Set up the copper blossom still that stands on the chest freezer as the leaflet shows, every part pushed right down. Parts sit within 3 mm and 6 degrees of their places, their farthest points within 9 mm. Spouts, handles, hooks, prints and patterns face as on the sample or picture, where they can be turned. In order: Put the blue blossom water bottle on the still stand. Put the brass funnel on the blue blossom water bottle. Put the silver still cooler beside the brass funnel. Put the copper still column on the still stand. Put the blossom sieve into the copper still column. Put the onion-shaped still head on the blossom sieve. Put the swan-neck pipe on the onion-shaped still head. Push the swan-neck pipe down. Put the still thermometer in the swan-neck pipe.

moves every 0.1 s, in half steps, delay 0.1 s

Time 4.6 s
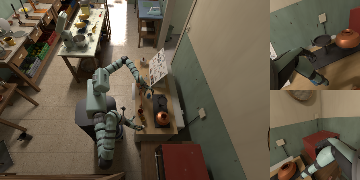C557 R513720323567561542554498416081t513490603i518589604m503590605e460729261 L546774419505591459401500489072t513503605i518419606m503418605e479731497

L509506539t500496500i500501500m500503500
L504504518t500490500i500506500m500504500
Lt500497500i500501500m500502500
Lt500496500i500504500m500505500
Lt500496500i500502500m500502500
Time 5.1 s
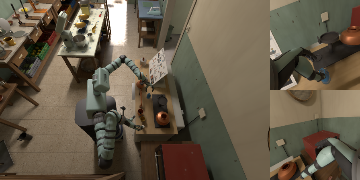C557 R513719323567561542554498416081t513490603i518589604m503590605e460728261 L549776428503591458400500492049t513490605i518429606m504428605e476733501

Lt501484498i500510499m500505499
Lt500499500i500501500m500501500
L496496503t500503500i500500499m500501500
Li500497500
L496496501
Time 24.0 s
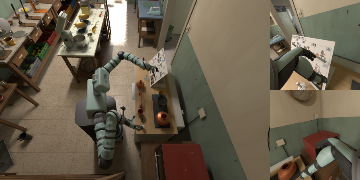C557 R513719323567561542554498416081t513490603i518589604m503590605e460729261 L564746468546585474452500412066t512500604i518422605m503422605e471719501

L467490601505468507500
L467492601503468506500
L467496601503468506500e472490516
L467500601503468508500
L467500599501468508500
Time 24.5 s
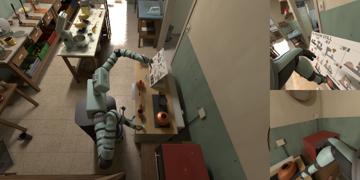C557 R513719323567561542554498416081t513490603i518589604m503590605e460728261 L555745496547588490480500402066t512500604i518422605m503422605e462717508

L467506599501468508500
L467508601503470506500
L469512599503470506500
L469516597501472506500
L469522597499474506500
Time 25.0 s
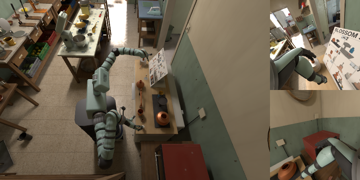C557 R513719323567561542554498416081t513490603i518589604m503590605e460728261 L546747525542591504510500400066t512500604i518422605m503422605e457718511

L471528597501476504500
L472536593501476504500
L474544588501480504500
L478556576500488502500
L484564559
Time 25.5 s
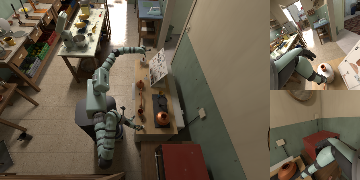C557 R513719323567561542554498416081t513490603i518589604m503590605e460728261 L538757551535593512532500405066t512500604i518422605m503422605e456723513

L490554534
L496536515
L498516502
hold
hold
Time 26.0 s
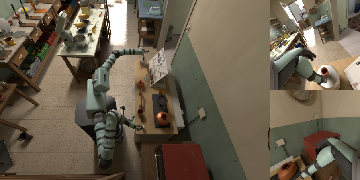C557 R513719324567561542554498416081t513490603i518589604m503590605e460728261 L536770561535593512533500406066t512500604i518422605m503422605e456729515

hold
hold
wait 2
L497496496
hold
hold
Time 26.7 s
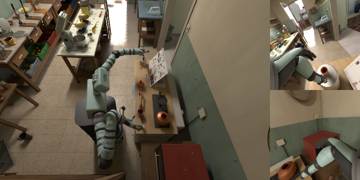C557 R513719323567561542554498416081t513490603i518589604m503590605e460728261 L536770560535593513533500406066t512500604i518422605m503422605e455729515

hold
L500508500t500494500i500505500m500505500
L502522500t500489500i500511500m500511500
L502538500t500488500i500511500m500511500e510510497
L504546501500500498500t500495500i500502500m500501500
L504542501t501500500i500501500m500501500
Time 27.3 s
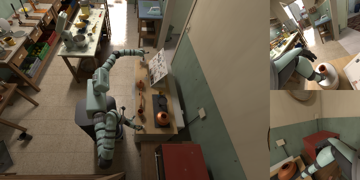C557 R513719323567561542554498416081t513490603i518589604m503590605e460728261 L537775560535593513533500406049t513491605i518431606m503430605e456730515

L504534499t501500500i500501500m500501500
L502520500t500492499i499508499m500505499
L500508500t500499500i500502500m500502500
L498502498t500496500i500503500m500502500
Lt500501500i500498500
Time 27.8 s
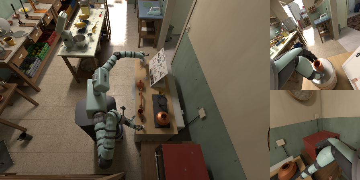C557 R513719323567561542554498416081t513490603i518589604m503590605e460728261 L538784561535593512533500406039t513486604i518435605m503433605e458733514

hold
Li500499500
Lt500498500i500503500m500503500
Lt500495500i500505500m500505500
Li500505500m500505500
Li500505500m500505500
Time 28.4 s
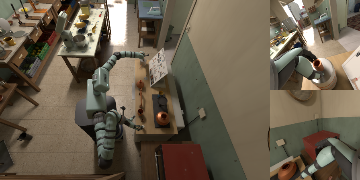C557 R513719323567561542554498416081t513490603i518589604m503590605e460728261 L538784561535593512533500406035t513484604i518437605m503437605e458734514

Lt500497500i500505500m500505500
Lt500497500i500505500m500505500
Lt500496500i500505500m500505500
Li500505500m500505500
Lt499496500i500499500m500505500
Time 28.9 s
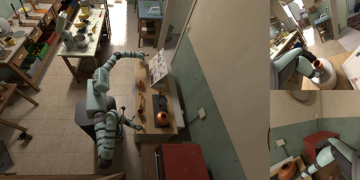C557 R513719323567561542554498416081t513490603i518589604m503590605e460728261 L538784561535593512533500406024t513480604i518443606m503444605e458734514

Lt499501500i500499500m500505500
Lt500497499i500504499m500501499
Lt501489497i500510498m501503498
Lt501485496i500512497m501504498
hold
Lm500505498
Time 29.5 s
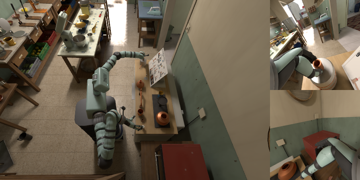C557 R513719324567561542554498416081t513490603i518589604m503590605e460728261 L538784561535593512533500406020t513478604i518444605m504447605e458734514

L500488498t501486496i499511497
L499478496500502500500t502486496
L500454482502510500500t503484496i499512497m500506498
L501432464502520498500t504482495i499513496
L504428441500530498500t504480494i499514495m500507497
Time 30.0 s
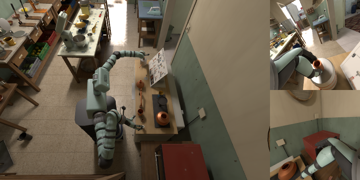C557 R514719324567561542554498416081t513490603i518589604m503590605e460728261 L539778558536593511528500404020t512478604i518445606m503447605e457732515

L508438424500534500500
L509452418500536500500
L513462417500536500500m501505498
L513470419498536500500
L511472420498536500500e496488499
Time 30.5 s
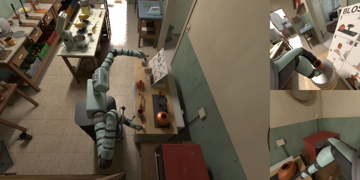C557 R513719324567561542554498416081t513490603i518589604m503590605e460728261 L543766537538593499496501400019t513478604i518445606m503448605e450726517

L510474422500536500500e494488499
L508476424500538500500e502492498
L510478426498538500500e502494498
L510482428498536500500e510500497
L510480428500536500500e509494495
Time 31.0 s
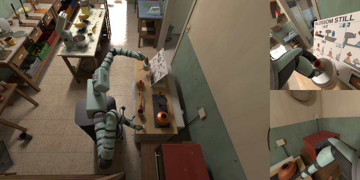C557 R513719323567561542554498416081t513490603i518589604m503590605e460728261 L546761516535593486461500408019t513478604i518445605m504447605e448723517

L510482428500536500500
L510482428498536500500
L509484430498536500500
L509482432500536498500
L511484430500536498500
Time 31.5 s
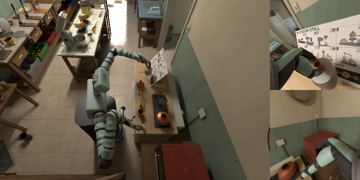C557 R513719323567561542554498416081t513490603i518589604m503590605e460728261 L550758496527593475433500426019t513478604i518445605m504447605e451722515

L511484430500536500500
L510484428498536500500
L510484428498536500500
L510486428500536500500
L512486428500536498500t504480493m500505498
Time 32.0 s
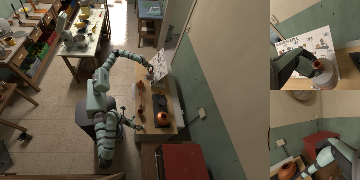C557 R513719323567561542554498416081t513490603i518589604m503590605e460728261 L554755476517593467411500454019t513478604i518445605m504447605e457723513

L512488426498536498500
L512488424498536500500
L512486424500536500500
L512486422500534500500e544504466
L511488418500534500500e545506462
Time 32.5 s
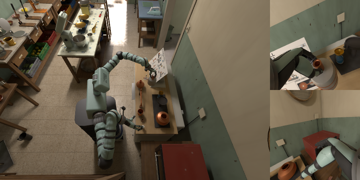C557 R513719323567561542554498416081t513490603i518589604m503590605e460728261 L558753455505593463401500487019t514478604i518445606m503447605e468725506

L512488414500536498500e550510455
L514490411500536498500e552510449
L514492409498534500500e549508443
L512492414498530500500
L507492434500522498500
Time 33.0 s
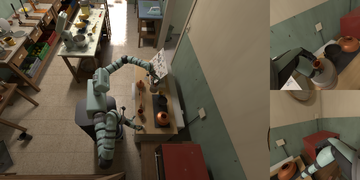C557 R513719323567561542554498416081t513490603i518589604m503590605e460728261 L562752430492593464402499520019t514478604i518445606m503447605e481727494

L503496459500514498500
L500496482
L498494498500502500500
hold
hold
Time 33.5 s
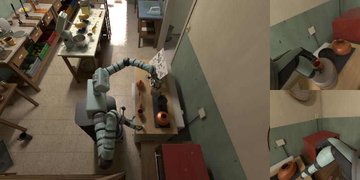C557 R513719323567561542554498416081t513490603i518589604m503590605e460728261 L564752422489593465404500530019t514478604i518445606m503447605e486728486

hold
hold
hold
L495494505
hold
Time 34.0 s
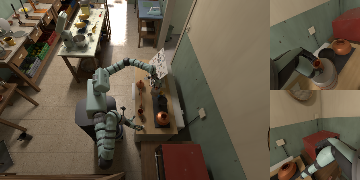C557 R513720323567561542554498416081t513490603i518589604m503590605e460728261 L563752422489593465404500529019t514478604i518445606m503447605e486728486

hold
hold
R494490501 L496488501
R492476499500500498500e490478499 L494472501e501498492
R492460499e481458496 L492454501500500498500e498488486
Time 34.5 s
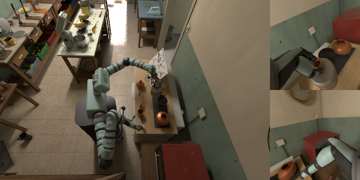C557 R513718323567561542554498416081t513490603i518589604m503590605e460728261 L563751423489593465404499529019t514478604i518445606m503447605e486728486

R490448499e477442497 L492442501e495474480
R490444501e478438499 L492440501e497470476
R496450501e480442501 L496448503e499472476
R502458502e482448500 L500460502e499474478
R504464501e486454500 L502466502e499478480
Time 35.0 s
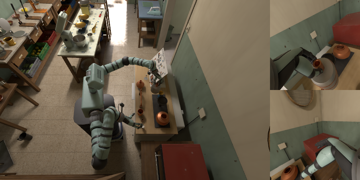C557 R512705323568561542554498416081t513490603i518589604m503590605e454713261 L562736423490593465404500529019t514478604i518445606m503447605e485721482

R502472502e488460498 L502474502e499484480
R498484502500500500500e492472497 L500486502498500500500e500494484
R496496501 Le499504492
hold
hold
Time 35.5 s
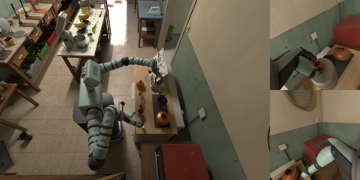C557 R513701323567561542554498416081t513490603i518589604m503590605e451705260 L563733423489593464404500529019t514478604i518445606m503447605e485718478

hold
hold
B501505494
B504514482
B507525467
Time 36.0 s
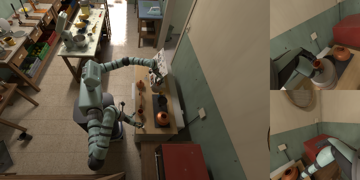C557 R513701322568561541553498415081t513490603i518589604m503590605e450705261 L564733421489593465405500531019t514478604i518445606m503447605e485718479

Lt502481494i499515495 B510535454
B513543444
B516550436
B518553431
B518554429
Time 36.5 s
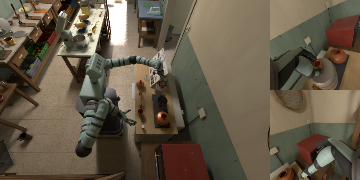C557 R501701327575561526535498406081t513490603i518589604m503590605e430704277 L572733414482593467413500549019t513478604i518445606m503447605e504718485

B517552431
B515548436
B513542445
B510534456
B507524469
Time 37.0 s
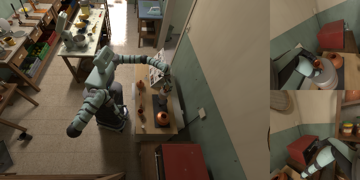C557 R491701335579561508511498401081t513490603i518589604m503590605e408705303 L580733402474593473427500569019t513478604i518445606m503447605e532718486

B504513483
hold
hold
hold
hold
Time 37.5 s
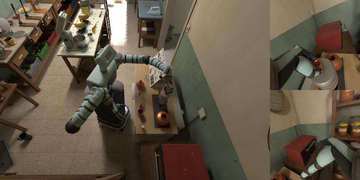C557 R488701335579561504507498400081t513490603i518589604m503590605e404705310 L580733398473593474430500572019t513478604i518445606m503447605e538718485

hold
hold
hold
hold
hold
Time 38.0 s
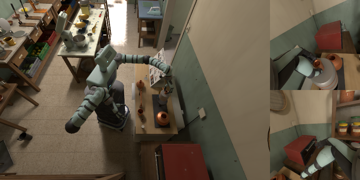C557 R489701336579561504507498400081t513490603i518589604m503590605e404705310 L581733399473593474430500572019t513478604i518445606m503447605e538718485

hold
L499498504
L503504506500498498500
L503526508499494496500
L501546508501492494500
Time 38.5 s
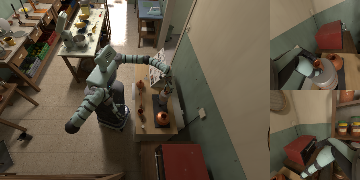C557 R489701335579561504507498400081t513490603i518589604m503590605e404705310 L581735399475593474430501571019t513478604i518445606m503447605e538718486

L499540504501494494500
L499526504
L497510505
hold
hold
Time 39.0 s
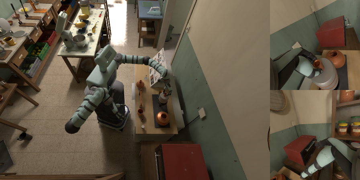C557 R489701335579561504507498400081t513490603i518589604m503590605e404705310 L581744399478594474427502568019t513478604i518445606m503447605e539724489

L498494502
L498498502
L501502504
L501504506m500504499
L499504506500498500500
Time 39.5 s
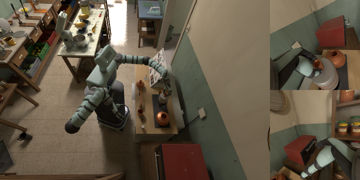C557 R489701335579561504507498400081t513490603i518589604m503590605e404705310 L582745399478594474427502568019t513478604i518445606m503447605e539725489

L499504504
L498504502
L496506503
L497506505
L499504504
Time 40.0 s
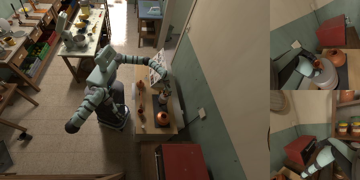C557 R489701335579561504507498400081t513490603i518589604m503590605e404705310 L582749399479594474427502568019t513478604i518445606m503447605e539726489

L498504502
L498504502
L496504503500500498500
L496504503
L496504503
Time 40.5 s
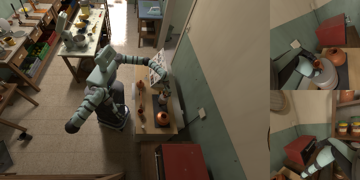C557 R489701335579561504507498400081t513490603i518589604m503590605e404705310 L582751399479594474427503568019t513478604i518445606m503447605e538728490

L496504503
L498504502
hold
hold
hold
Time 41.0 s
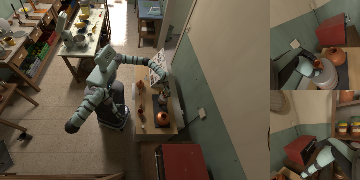C557 R488701335579561504507498400081t513490603i518589604m503590605e404705310 L581753399480594474427503568019t514478604i518445606m503448605e538729490

Lt502486496i499512496m500503499
Lt500495499i500504499m500501500
Lt499500500i500499500m500499500
L499498504t500501500i500499500m500498500
L499496504t500501500i500498500m500497500
L498494502t500502500i500498500m500497500
L499484504t499505500i500494500m500493500
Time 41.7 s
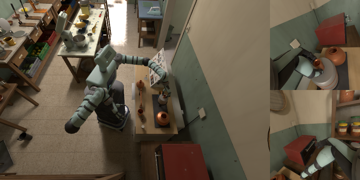C557 R488701335579561504507498400081t513490603i518589604m503590605e404705310 L582753399479594474427503568023t514480604i518443606m503446605e538729490

L501474506t499512500i500490500m500487500
L503456508t499515500i500486500m500484500
L499442508t499517500i500484499m500483500
L480438503498496502500t500518500i500483500m501481500
L455444494497492505500m501485500
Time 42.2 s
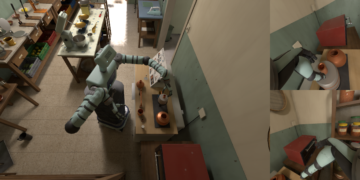C557 R488701335579561504507498400081t513490603i518589604m503590605e404705310 L582744400480594474427503568053t513494605i518428606m503429605e539724490

L431464485493490507500i500493500
L414486477491488509500i500497499
L408502474489486512500t500501500m500498500
L409514472487486512500
L414526473487486512500
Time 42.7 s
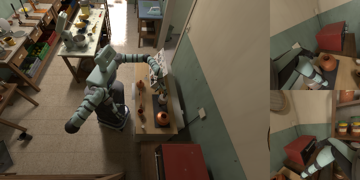C557 R488701335579561504507498400081t513490603i518589604m503590605e404705310 L563737395477591465419502559080t513507604i518415605m504414605e539720493

L416534473487486512500
L420544475489486510500
L424552476491486509500
L433562479493490507500
L441568480494494503500
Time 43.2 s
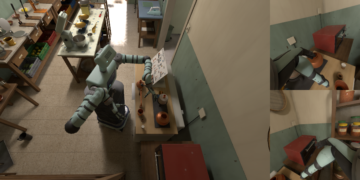C557 R488701335579561504507498400081t513490603i518589604m503590605e404705310 L541748386474584452412500547081t513507604i518414605m504414606e539726491

L449576483496498503500
L460582485
L470584490
L481580493
L490560497
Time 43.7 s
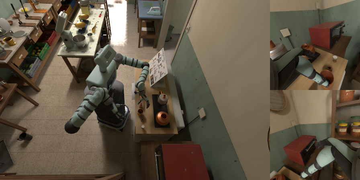C557 R488701335579561504507498400081t513490603i518589604m503590605e404705310 L528770380474582449411500545081t513508604i518414605m504414606e536743486

L494536501
L496516503
hold
L498498502
hold
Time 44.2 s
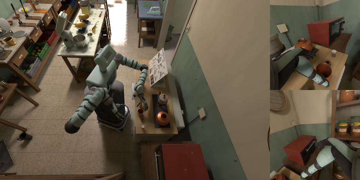C557 R488701335579561504507498400081t513490603i518589604m503590605e404705310 L527781380474582449411500545081t513508604i518414605m504414606e534750485

L500498502t500496500i500503500m500502499
L498508498t500497501i499503501m499500500
L495520495t500491502i499507501m500502500
L495532491t500499500i500501500m500501500
L492540489t500493501i500505501m500504500e488524489
L493540491t500488501i500508501m500506500e488522489
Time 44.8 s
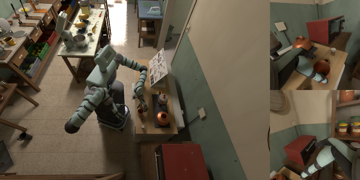C557 R488701335579561504507498400081t513490603i518589604m503590605e404705310 L526787377474582449411499545071t513501606i518420606m503416605e532753484

L495530493t500502500i500499500m500501500e491518491
L495518497t500497500i500502500m500502500e493514495
L498510500t500509498i500493499m500498500e495508497
L498502500t500505498i500496499m500499500e498504498
Le500502498
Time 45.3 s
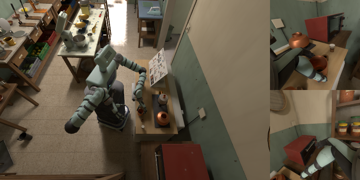C557 R488701335579561504507498400081t513490603i518589604m503590605e404705310 L525794376474582449411500545068t513500606i518421606m503419605e530757482

hold
hold
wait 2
Lt500494500i500505500m500505500
hold
Lt500494500i500505500m500505500
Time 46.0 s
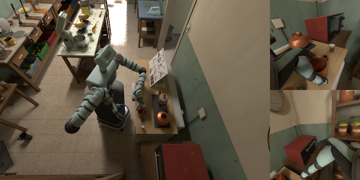C557 R488701335579561504507498400081t513490603i518589604m503590605e404705310 L525793375474582449411500545068t513501604i518420605m503420605e530758482

Lt500494500i500505500m500505500
Lt500494500i500505500m500505500
Lt500494500i500505500m500505500
Lt500499500i500505500m500505500
Lt500499500i500501500m500501500
Lt500491500i500505500m500502500
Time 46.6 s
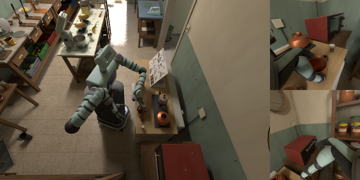C557 R488701335579561504507498400081t513490603i518589604m503590605e404705310 L525793375474582449411500545055t513495604i518427605m503427605e530758482

Lt500482499i500508500m500503499
Lt501477498i500512499m500506499
Lt501479498
L498494502i499514499m500508499
L499486504
L501464504498496498500
L504436501498486500500
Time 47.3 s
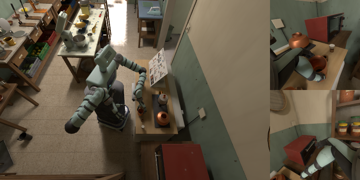C557 R488701335579561504507498400081t513490603i518589604m503590605e404705310 L525793376474582449411500545053t513492605i517428605m503427605e530757482

L512416498500478500500e513460478
L524408495500470500500e514450468
L539410489500466500500e509452462
L552420485500464500500e504454459
L564432483500464500500e501456460
